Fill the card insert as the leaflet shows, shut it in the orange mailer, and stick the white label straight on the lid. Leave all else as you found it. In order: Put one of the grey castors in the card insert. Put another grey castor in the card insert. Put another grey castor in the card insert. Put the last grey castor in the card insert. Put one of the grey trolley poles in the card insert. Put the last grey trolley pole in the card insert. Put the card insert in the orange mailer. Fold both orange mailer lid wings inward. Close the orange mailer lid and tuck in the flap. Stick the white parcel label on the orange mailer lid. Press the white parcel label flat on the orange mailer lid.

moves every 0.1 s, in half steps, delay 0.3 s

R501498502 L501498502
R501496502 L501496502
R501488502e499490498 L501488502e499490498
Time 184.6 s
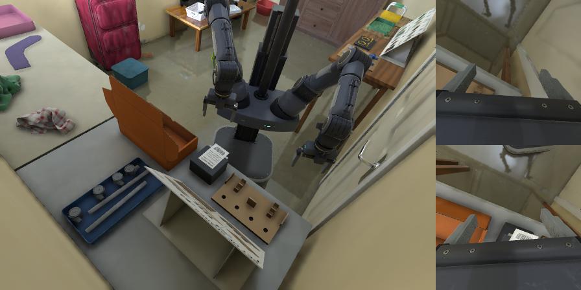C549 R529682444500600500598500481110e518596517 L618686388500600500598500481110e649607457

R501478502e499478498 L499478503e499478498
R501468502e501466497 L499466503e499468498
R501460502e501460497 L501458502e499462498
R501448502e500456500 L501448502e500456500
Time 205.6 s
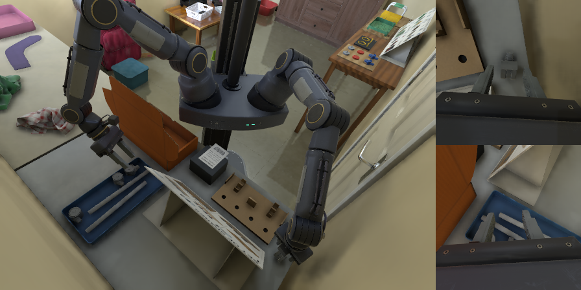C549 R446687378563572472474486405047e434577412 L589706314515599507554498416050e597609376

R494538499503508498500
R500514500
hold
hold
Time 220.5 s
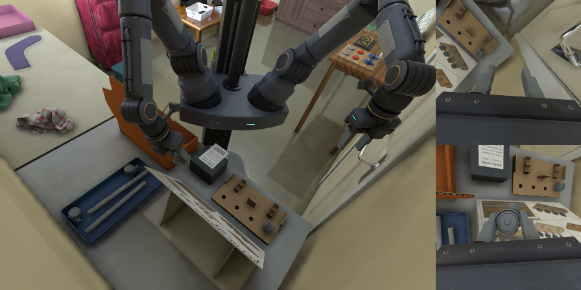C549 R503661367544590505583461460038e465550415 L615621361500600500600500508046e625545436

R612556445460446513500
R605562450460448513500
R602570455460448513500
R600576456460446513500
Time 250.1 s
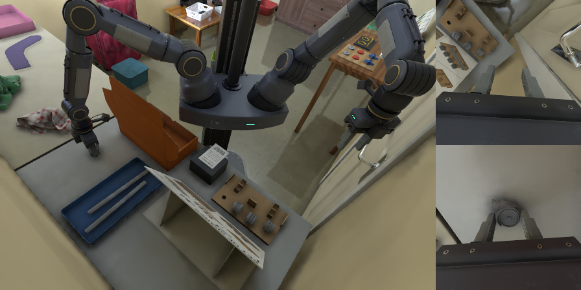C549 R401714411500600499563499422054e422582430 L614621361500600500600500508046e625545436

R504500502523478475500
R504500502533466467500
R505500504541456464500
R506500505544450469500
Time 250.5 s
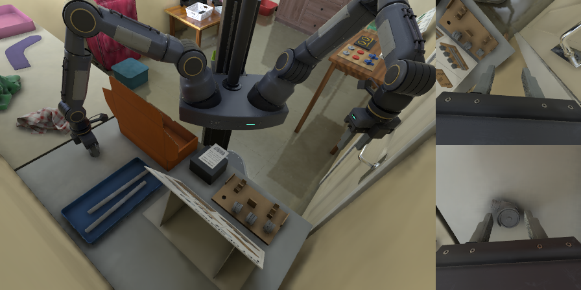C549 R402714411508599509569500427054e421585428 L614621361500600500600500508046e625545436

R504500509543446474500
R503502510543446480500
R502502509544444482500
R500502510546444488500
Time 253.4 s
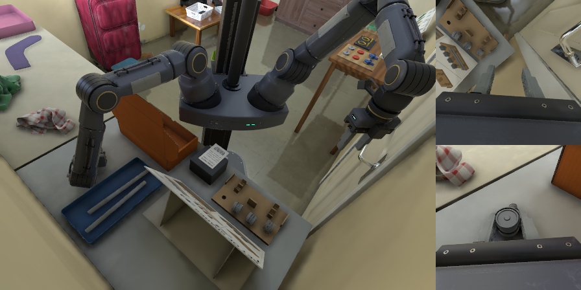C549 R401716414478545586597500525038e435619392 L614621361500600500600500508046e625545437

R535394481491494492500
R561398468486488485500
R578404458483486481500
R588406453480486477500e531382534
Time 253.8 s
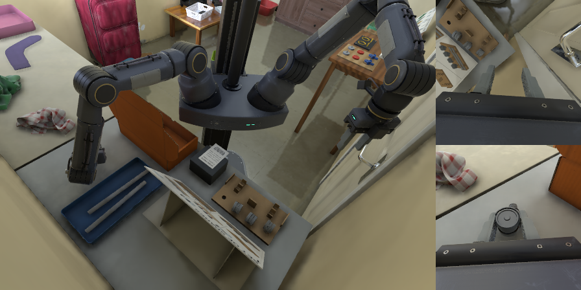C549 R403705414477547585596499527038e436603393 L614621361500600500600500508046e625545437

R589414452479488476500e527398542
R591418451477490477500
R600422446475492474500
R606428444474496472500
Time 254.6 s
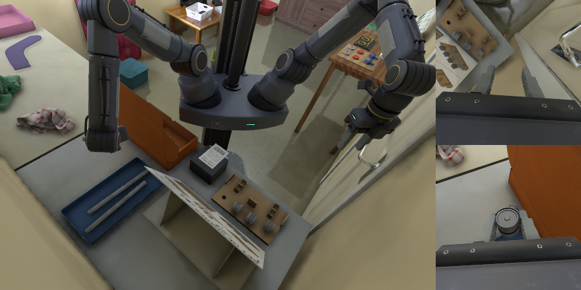C549 R439670395485577562587480545038e449563409 L615621361500600500600500508046e625545437

R630474433464506462500
R631484435464508462500
R635494437464508462500
R634502438464508462500e491510494
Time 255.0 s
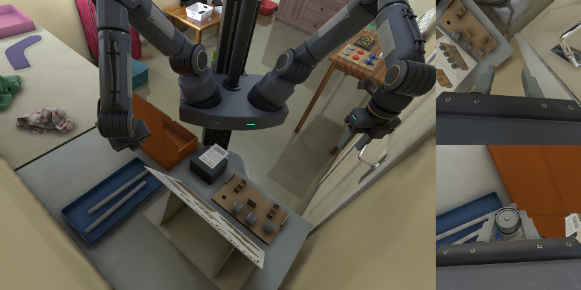C549 R464662382507589544582470549038e452557415 L615621361500600500600500508046e625545437

R633514444465504467500
R630526449467502473500
R627538456465498481500
R621552463467494490500
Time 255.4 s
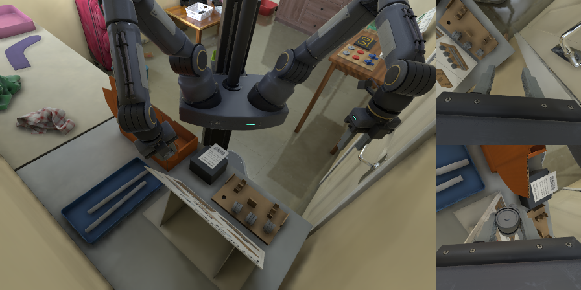C549 R488661372529593524576463553038e452557415 L615621361500600500600500508046e625545437

R612568475471490502500
R602584482476490511500
R588596490479488519500
R574602499482486526500
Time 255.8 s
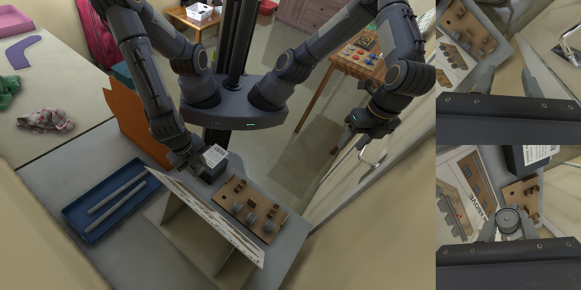C549 R517670363542591502569467564038e457563402 L615621361500600500600500508046e625545437

R562606503484488532500
R551604504485490534500
R530588503489492526500
R512568503494496515500
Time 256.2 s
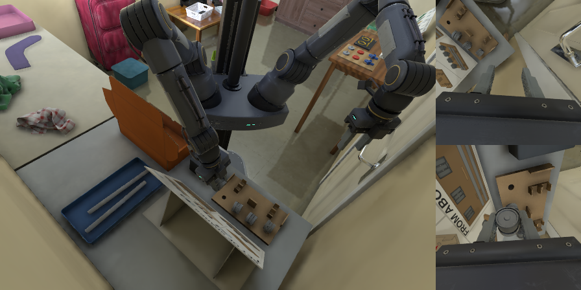C549 R534690362529595493566485574038e489567386 L615621361500600500600500508046e625545437

R501542502
R498518501
hold
hold
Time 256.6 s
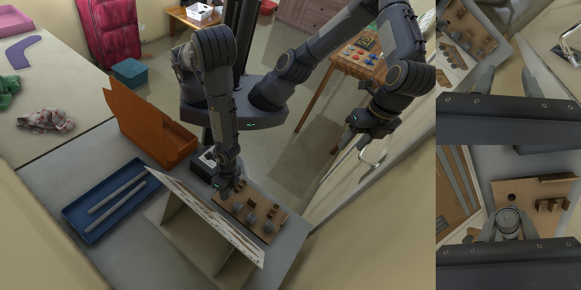C549 R540706363515598488564500577038e514574384 L615621361500600500600500508046e625545437

hold
hold
hold
R497500500
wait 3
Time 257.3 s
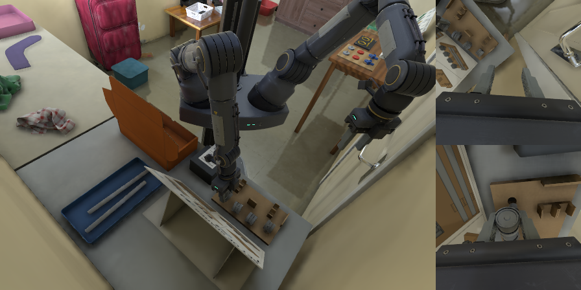C549 R540708363515598488564500577038e515575384 L615621361500600500600500508046e625545437

R500500503
R498504504
R496508505
R495510506
R495510504
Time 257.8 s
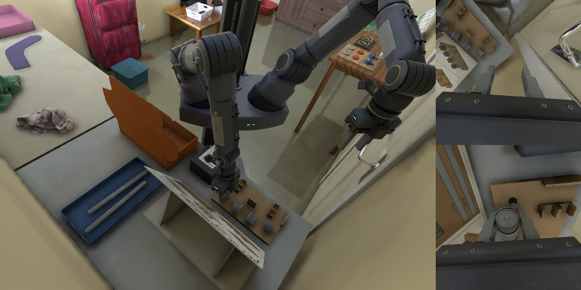C549 R540708362515598488564500577038e515575383 L615621361500600500600500508046e625545437

R498508501
R500504500498500497500
R502502499495500494500
R500500500492500489500
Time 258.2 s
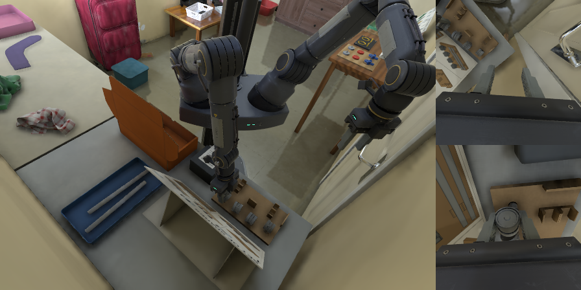C549 R539710363515598488564500577038e516577383 L615621361500600500600500508046e625545437

R500502503486500485500
R496504505485500484500
R496506505485500484500
R495504504488500484500
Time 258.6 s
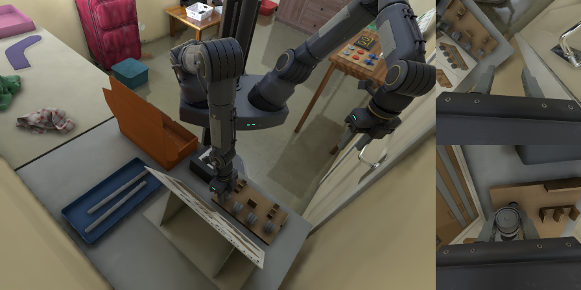C549 R539711363520597484564500577038e516577382 L615621361500600500600500508046e625545437

R495506504489500486500
R497508502492500489500
R498506504492500493512
hold
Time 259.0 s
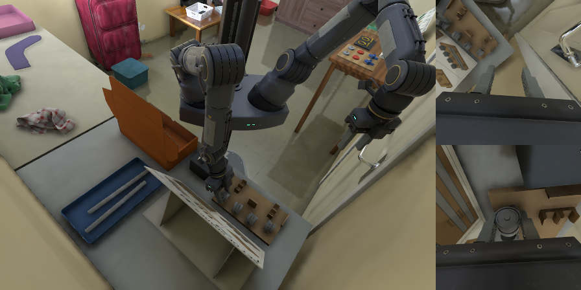C549 R539712363532591474564499577038e517581381 L615621361500600500600500508046e625545437

hold
hold
hold
hold
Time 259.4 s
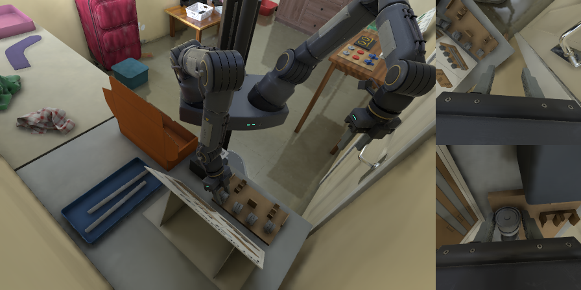C549 R539713363535589471564500577050e518583380 L615621361500600500600500508046e625545437

R495454504
R485408507499496506478
R463378511498484527500
R440380513496472548500
R424382515500464556500
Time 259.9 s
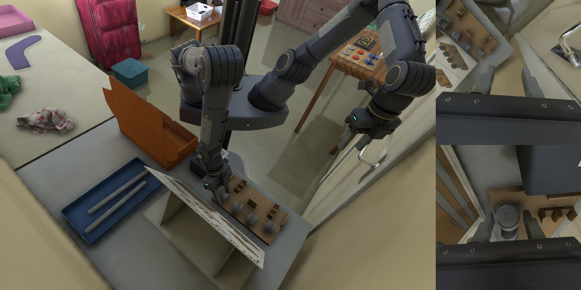C549 R537704364534590471563501577050e514574384 L615621361500600500600500508046e625545437

R409386516504464552500
R397392516507468542500
R391402518510472530500
R385412520513476520500
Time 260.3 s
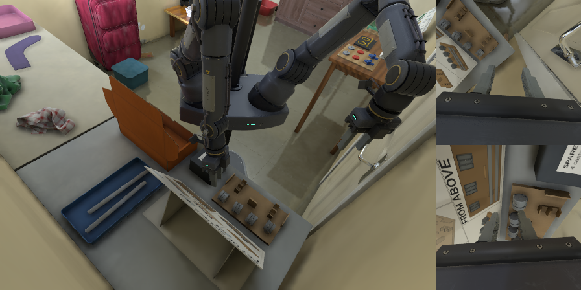C549 R523680366508596475540520589028e504550405 L615621361500600500600500508046e625545437

R377422521515476513500
R373444521514478509500
R367466521512476506500
R361494518512472506500
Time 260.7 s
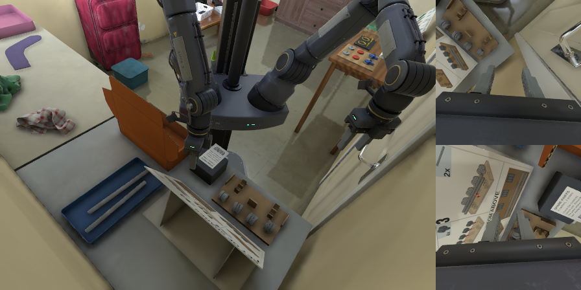C549 R500662369497598482520518596028e477543422 L615621361500600500600500508046e625545437

R363522514510464507500
R373554509509456508500
R384576503508448507500
R398594498509442506500
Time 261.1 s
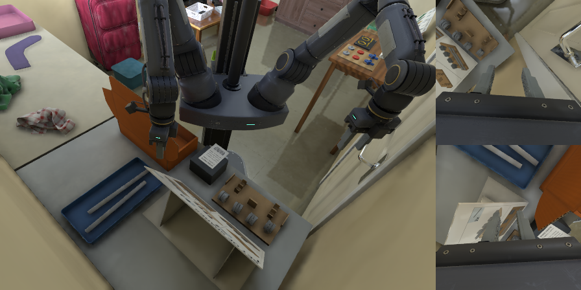C549 R473660372495599490500510599028e467543430 L615621361500600500600500508046e625545436

R408606495510434503500
R423610491509432498500
R434604490509434496500
R450590490508442497500
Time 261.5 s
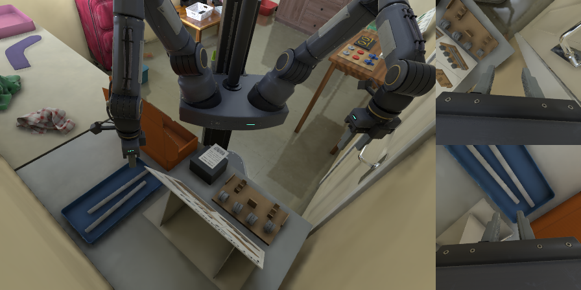C549 R451678371495600495460503592028e457553415 L615621361500600500600500508046e625545437

R467564493505456496500
R485534497503476498500
R494510499
hold
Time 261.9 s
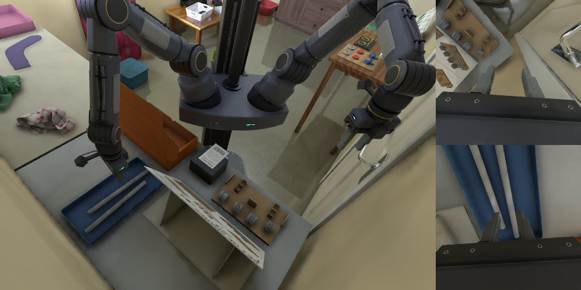C549 R440697368500600500427500569028e444569407 L614621361500600500600500508046e625545437

hold
hold
hold
hold
R503498500
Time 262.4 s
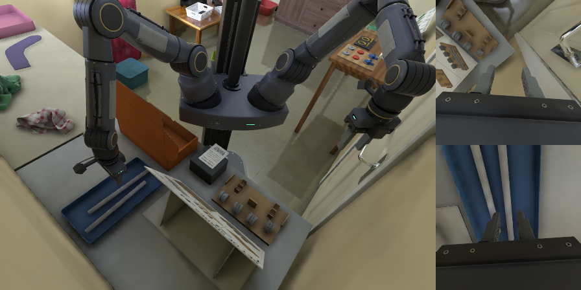C549 R439698368500600500425500566028e443571406 L614621361500600500600500508046e625545437

hold
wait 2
R501532502
R500564500
R500574500
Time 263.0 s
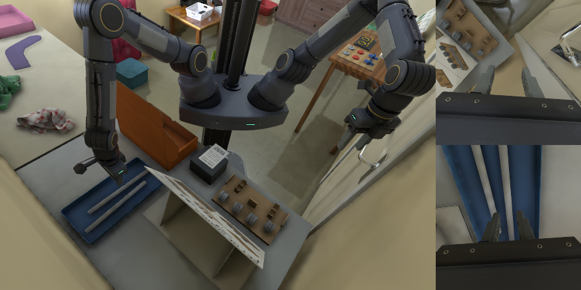C549 R439698368500600500425500566028e443571406 L614621361500600500600500508046e625545437

R500560500
R501548502
R501538502
R500524503
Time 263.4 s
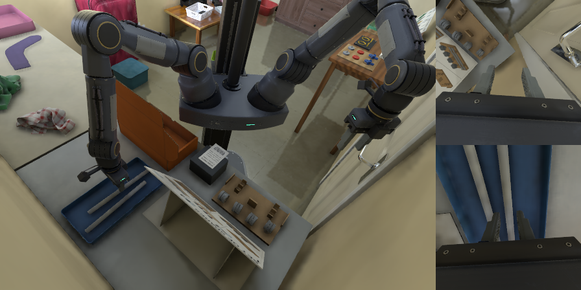C549 R439711367500600501425500566028e441581399 L614621361500600500600500508046e625545437

hold
hold
R501496502498500501472
hold
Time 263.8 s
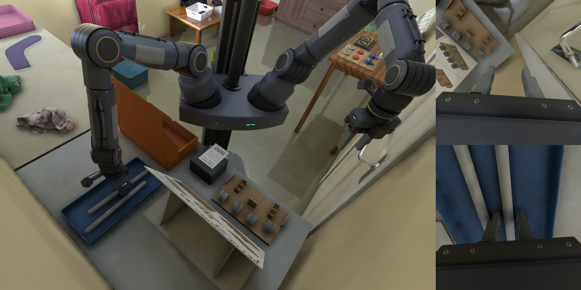C549 R439717368500600501425500566028e441586397 L614621361500600500600500508046e625545437

hold
hold
hold
hold
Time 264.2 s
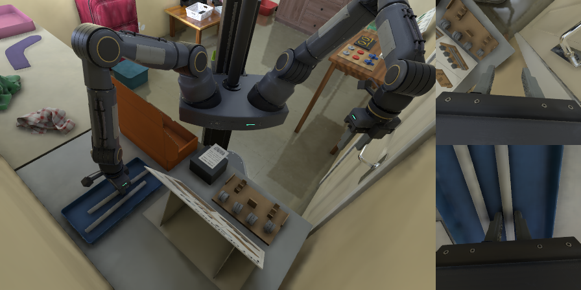C549 R439717368500600500425500566016e441585397 L614621361500600500600500508046e625545437

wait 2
R503456500499502498500
R507412500498508497500e512430539
R519380498494526495500
R533372497490544493500
R543372497488552491500
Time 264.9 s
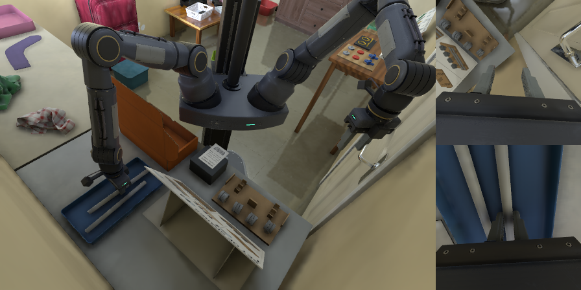C549 R439714368500600500425500567015e441583398 L614621361500600500600500508046e625545437

R549374498490552493500
R556376500492548496500
R562382503494542499500
R572392503498534504500
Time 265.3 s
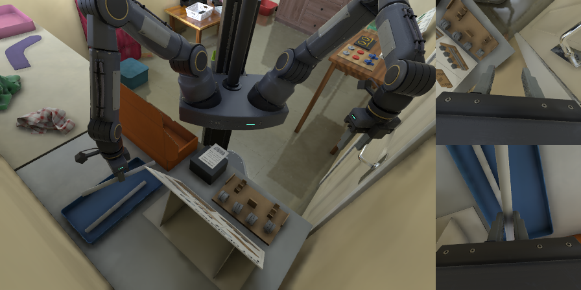C549 R446686367504600491449509586015e450558415 L614621361500600500600500508046e625545436

R585398503499528508500
R600420502498522511500
R613436499498518514500
R622460495497514512500
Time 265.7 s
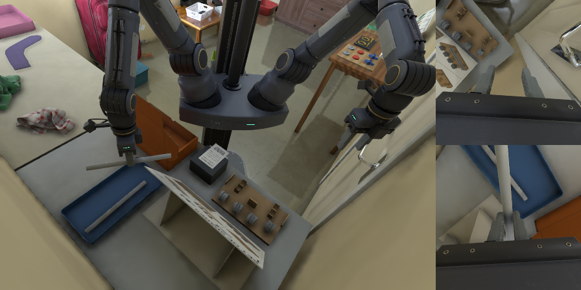C549 R460662367500599487475513596015e462545429 L615621361500600500600500508046e625545436

R630478492493514510500
R633500489489516506500
R632514488486518501500
R627528489485520497500
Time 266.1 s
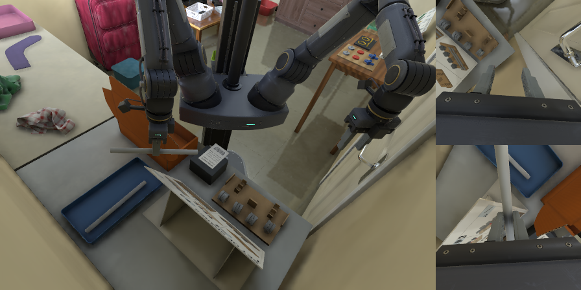C549 R479651367490598486485513598015e467542432 L615621361500600500600500508046e625545436

R624538488485522494500
R622546488484526492500
R622556488483530491500
R614562488483532491500
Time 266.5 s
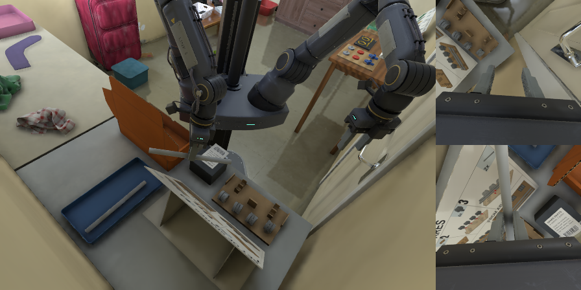C549 R510655365486596477498523597015e482544418 L615621361500600500600500508046e625545436

R610568489484532489500
R607576492484534489500
R601582494486536488500
R598588496487538490500
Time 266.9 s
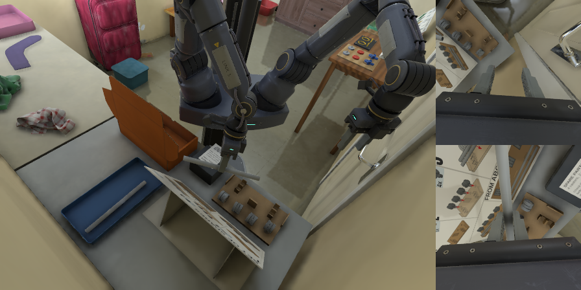C549 R535667363486594470520533592015e507550406 L615621361500600500600500508046e625544437

R592590498488536491500
R587592499491536494500
R573588500492532496500
R546576500495522496500
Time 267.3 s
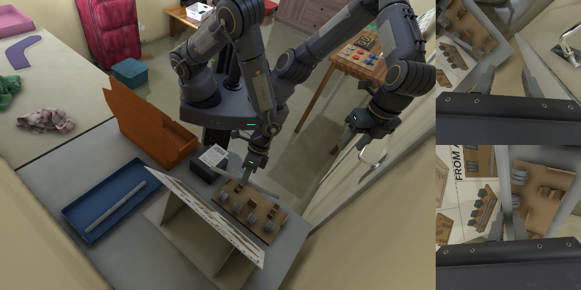C549 R556684362484592465545539581015e535564403 L615621361500600500600500508046e625544437

R521560501498510497500
R506532501
hold
R497498500
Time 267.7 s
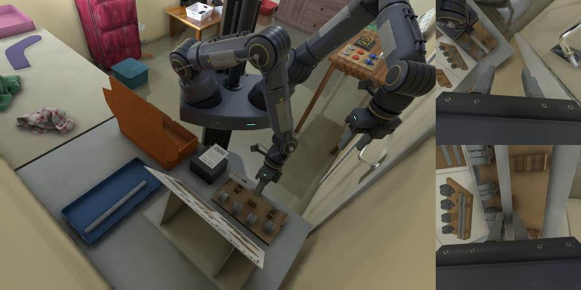C549 R569701362479591464560541569015e550580402 L615621361500600500600500508046e625544437

hold
hold
hold
R497498502
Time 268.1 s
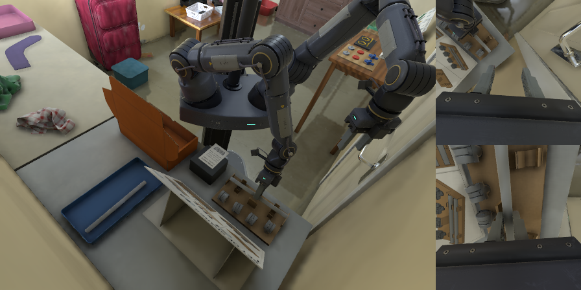C549 R569704362479591464560541569015e551581402 L615621361500600500600500508046e625544437

hold
R496498501
hold
hold
hold
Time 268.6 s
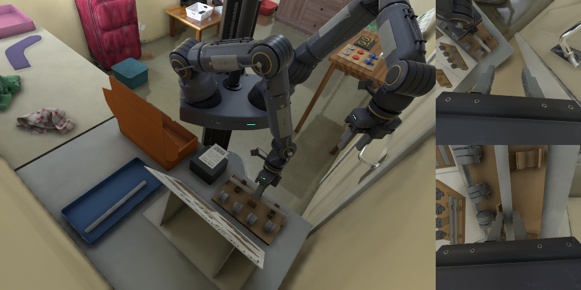C549 R569704362479591465560541569015e550581402 L615621361500600500600500508046e625544437

R500502503
R500506503
R500510503
R497510502
R497510502
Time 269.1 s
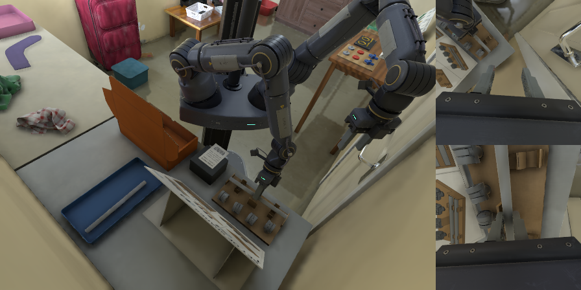C549 R569705362479591465560541569015e551582402 L615621361500600500600500508046e625544437

R498510501
R498498501500500500500
hold
hold
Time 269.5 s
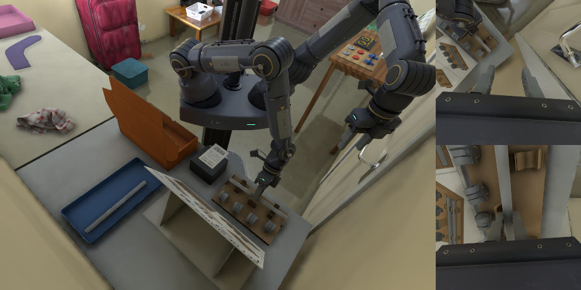C549 R569706362479591464560541568015e552583402 L615621361500600500600500508046e625544437

hold
hold
hold
R497496502
R497478502
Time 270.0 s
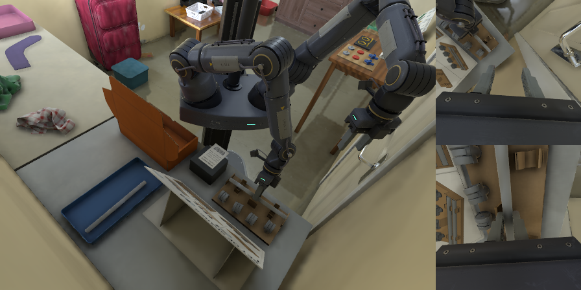C549 R569706362479591464560541569015e552583402 L615621361500600500600500508046e625545437

R498462501
R498482501
R498514501
R498522501
hold
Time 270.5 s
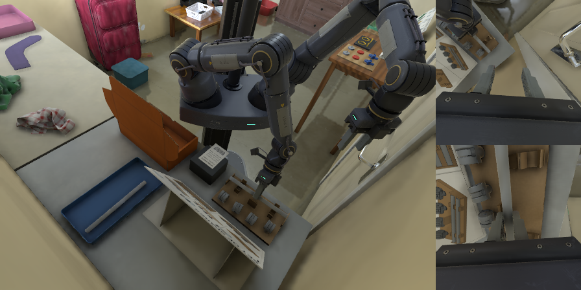C549 R569701362479591464560541569015e550579403 L615621361500600500600500508046e625544437

hold
hold
R498502501
R498506501
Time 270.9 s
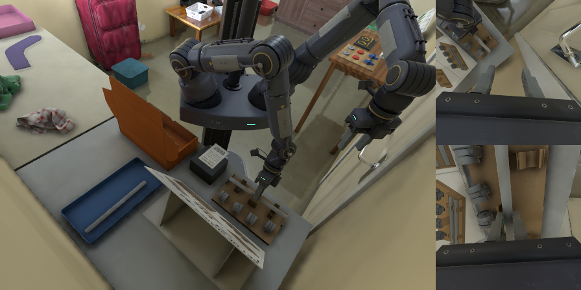C549 R569705362479591464560541568015e551581402 L615621361500600500600500508046e625544437

R498510501
R498510501
R498510501
R498498501
hold
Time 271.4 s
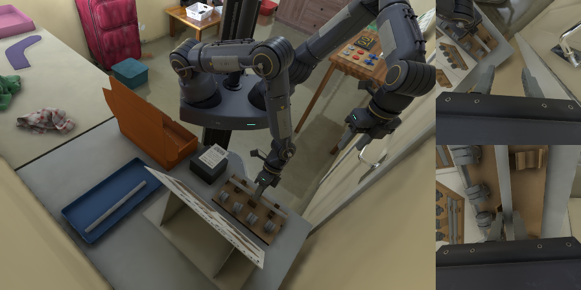C549 R569706362479591464560541568015e552583402 L615621361500600500600500508046e625544437

hold
hold
hold
hold
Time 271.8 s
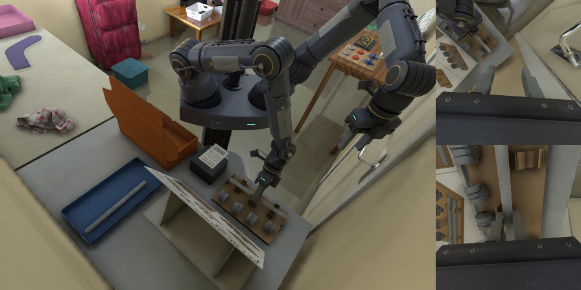C549 R569706362479591464560541569015e552583402 L615621361500600500600500508046e625545436

R498478501
R500462503
R500480503
R497514502
R497522500
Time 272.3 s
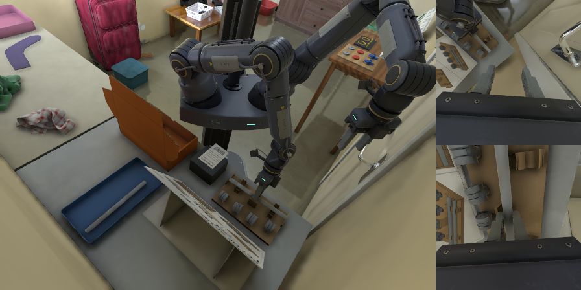C549 R569703362479591464560541569015e550580403 L615621361500600500600500508046e625544437

hold
R498498501500500497500
hold
hold
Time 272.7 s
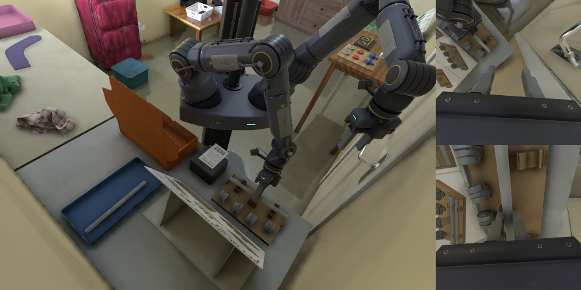C549 R569705362479591464560541568015e551582402 L615621361500600500600500508046e625544437

R500500503
R500504503
R500508503
R498510501
